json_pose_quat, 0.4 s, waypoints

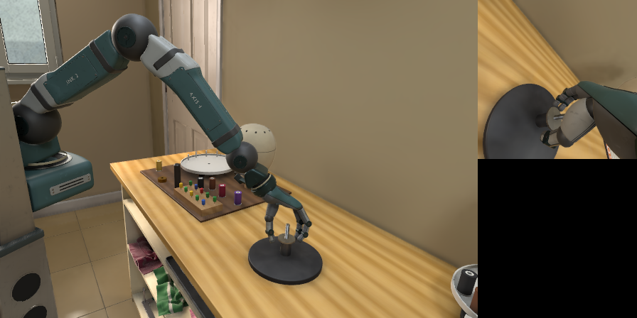R 276 -602 868, -20 -15 -97, 61 -79 0, 54, tips 15 12 124, 24 80 125, 6 81 125. Camera -417 -800 1308, 85 42 -32, 45 -89 3
{"arm": {"position": [0.276, -0.602, 0.868], "rotation": [0.040, 0.939, 0.321, -0.118], "gripper": 0.054, "thumb": [0.015, 0.012, 0.124], "index": [0.024, 0.080, 0.125], "middle": [0.006, 0.081, 0.125]}}

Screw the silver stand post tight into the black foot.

{"arm": {"rotation": [0.039, 0.940, 0.319, -0.118], "gripper": 0.041, "thumb": [0.015, 0.019, 0.124], "index": [0.024, 0.072, 0.125], "middle": [0.006, 0.073, 0.125]}}
